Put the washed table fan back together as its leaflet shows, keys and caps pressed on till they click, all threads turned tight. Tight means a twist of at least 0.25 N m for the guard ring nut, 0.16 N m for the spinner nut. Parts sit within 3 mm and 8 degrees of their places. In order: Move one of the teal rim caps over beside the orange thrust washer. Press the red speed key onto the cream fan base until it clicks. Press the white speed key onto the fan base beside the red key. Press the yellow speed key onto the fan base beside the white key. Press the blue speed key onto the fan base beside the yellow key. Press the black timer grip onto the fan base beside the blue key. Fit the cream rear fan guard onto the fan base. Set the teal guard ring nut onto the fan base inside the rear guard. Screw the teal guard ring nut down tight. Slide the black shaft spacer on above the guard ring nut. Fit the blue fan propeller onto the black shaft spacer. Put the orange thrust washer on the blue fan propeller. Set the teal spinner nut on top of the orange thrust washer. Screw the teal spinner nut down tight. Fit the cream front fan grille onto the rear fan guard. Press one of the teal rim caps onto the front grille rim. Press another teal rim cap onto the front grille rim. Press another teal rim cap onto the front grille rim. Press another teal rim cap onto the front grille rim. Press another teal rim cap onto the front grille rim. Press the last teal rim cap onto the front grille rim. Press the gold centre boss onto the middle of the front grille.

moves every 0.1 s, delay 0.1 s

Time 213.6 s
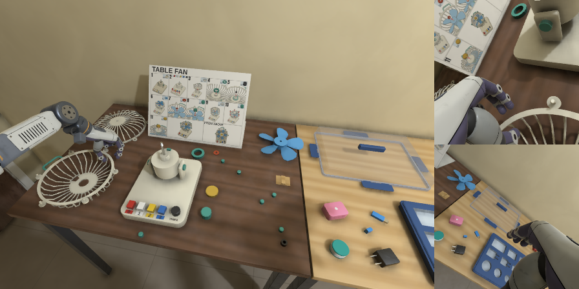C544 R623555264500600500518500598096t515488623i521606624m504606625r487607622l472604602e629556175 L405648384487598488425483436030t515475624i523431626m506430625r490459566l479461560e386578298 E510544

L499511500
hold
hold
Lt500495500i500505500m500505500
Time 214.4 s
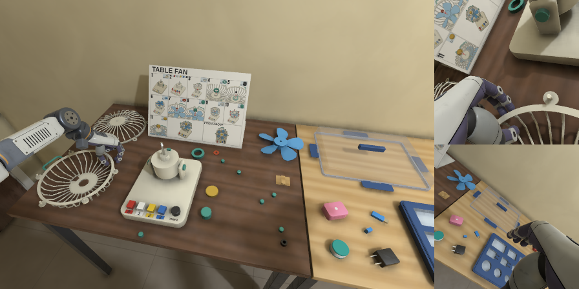C544 R623555264500600500518500598096t515488623i521606624m504606625r487607622l472604602e629556175 L405652384487598488425483436019t515470624i523436626m506436625r490459566l479461560e387579298 E510544

Lt500496500i500506500m500505500
Lt500496500i500506500m500505500
Lt500496500i500506500m500505500
Lt500496500i500506500m500505500
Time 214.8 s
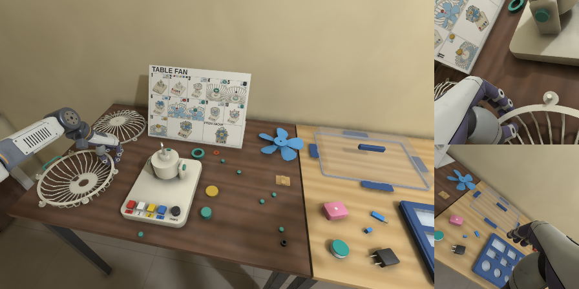C544 R623555264500600500518500598096t515488623i521606624m504606625r487607622l472604602e629556175 L405652384487598488425483436009t515466624i523443626m506441626r490459566l479461560e387579298 E510544

Lt500496500i500505500m500505500
Lt500496500m500505500
Lt500495500
Lt500499500i500503499m500501499
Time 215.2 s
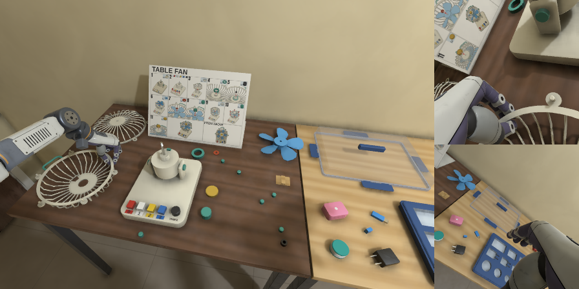C544 R623555264500600500518500598096t515488623i521606624m504606625r487607622l472604602e629556175 L405651384487598488425483436000t515462624i524449626m506447626r490459566l479461560e387579298 E510544

Lt500495498i499505498m500503498r500500499l500500499
Lt501491496i499507498m500505497r500500497l500500497
Lt501490496
L501495500t501493497i499504498m500503498r500500497l501500497
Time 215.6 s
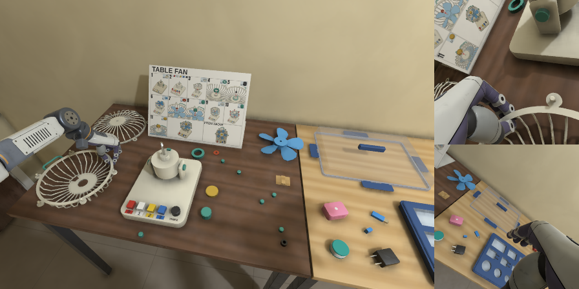C544 R623555264500600500518500598096t515488623i521606624m504606625r487607622l472604602e629556175 L405652383487599488425483436000t515460624i524451625m506448625r490459564l479461557e387579298 E510544

L501485500500502501500i498504499m500504498r500500497l501499498
L501472500500505501500t501493498l501499498
L500459499500510501500i499503499r500500497l500500498e495483502
L507452497500513500500e494479500
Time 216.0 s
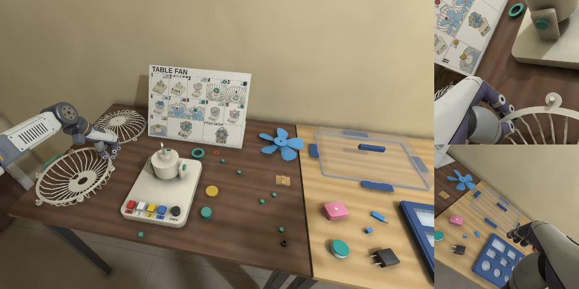C544 R623555264500600500518500598096t515488623i521606624m504606625r487607622l472604602e629556175 L405645383486598489423482439000t515461624i524451625m507448625r490459561l479460555e386577297 E510544

L518450493500515500500t501491497i499504498r500500497l500500498
L532454488499517500500t501490496m499505497l500499498
L541460484499521501500t502489496m499506497r500499498l500499498
L547465482499523501500t502490497
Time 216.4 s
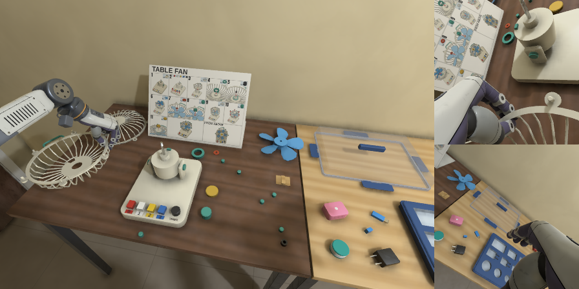C544 R623555264500600500518500598096t515488623i521606624m504606625r487607622l472604602e629556175 L415625380484598493410482460000t515459623i524451625m507448625r490459558l479459552e384569297 E510544

L549470481499522501500i498505498r499499499l500499499
L551473480499521501500r499499499
L551475480499520501500e508493510
L552475480499519500500
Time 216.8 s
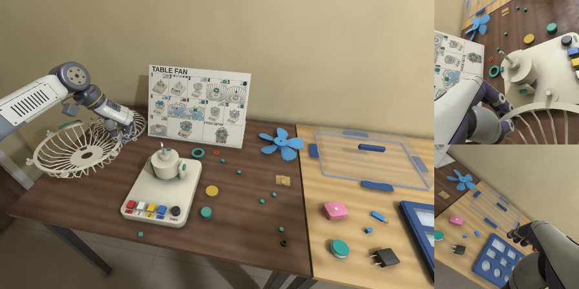C544 R623555264500600500518500598096t515488623i521606624m504606625r487607622l472604602e629556175 L433615372481598498403481486000t515459623i524451625m507449625r490458557l478458551e385567300 E510544

L552475480499518500500i498506498r500499499
L552476480499518500500
L552476480499518501500r500499499
L552476480500519501500
